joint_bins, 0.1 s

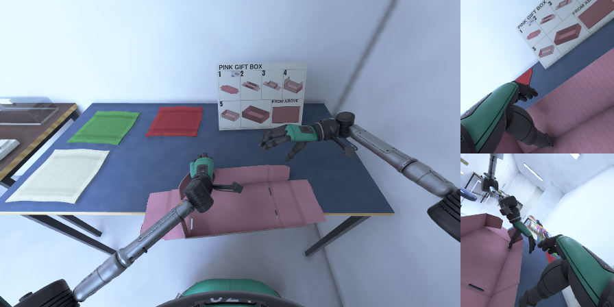R joints 54 43 -57 62 136 -77 -96, 511 -157 133, -3 56 -82, -4 82 57, 96, tips 15 -12 123, 21 106 124, 4 107 125, -13 107 121, -28 105 102. L joints 13 23 -45 107 -28 -63 63, 492 78 38, 37 3 -93, -92 -8 -37, 88, tips 15 2 125, 21 -100 126, 4 -103 125, -13 -104 122, -28 -103 103. Torso joints 301. Base. Head 0 44. Camera 112 0 575, 67 0 -74, 0 -100 0

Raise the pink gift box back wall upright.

128 128 128 128 128 128 128 255 128 128 128 128 128 128 128 128 128 128 128 128 128 128 128 128 125 128 128 127 124 127 217 128 128 128 128 130 128 128 130 128 128 130 128 128 129 129 128 128 128 128 128 128
